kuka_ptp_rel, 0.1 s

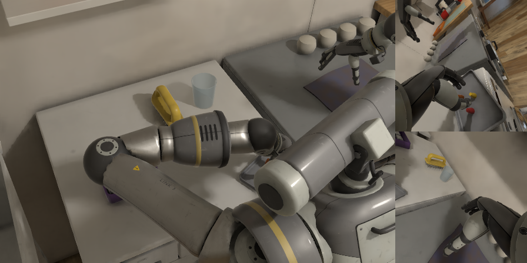R joints 137 82 -78 125 -87 74 -159, 600 -280 178, 0 0 -100, 91 42 0, 81, tips 13 -10 103, 18 89 104, 3 90 105, -11 90 102, -24 88 86. L joints -49 145 87 140 66 -59 48, 487 -38 60, 0 0 -100, -41 91 0, 29, tips 12 -19 105, 20 -60 105, 5 -60 105, -8 -34 55, -18 -34 49. Torso joints 110. Camera -30 436 897, 61 -30 -73, -43 -90 1

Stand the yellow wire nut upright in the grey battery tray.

R: PTP_REL {A1 0.08, A2 0.01, A3 0.06, A4 0.00, A5 0.06, A6 0.06, A7 -0.01}
L: PTP_REL {A1 1.55, A2 -1.75, A3 0.97, A4 0.42, A5 3.00, A6 0.14, A7 -1.62}
L: GRIP(31.8)
L: SET_thumb({thumb_x -0.1, thumb_y -2.3, thumb_z 0.0})
L: SET_index({index_x 0.0, index_y 2.2, index_z 1.0})
L: SET_middle({middle_x 0.0, middle_y 1.4, middle_z -0.2})
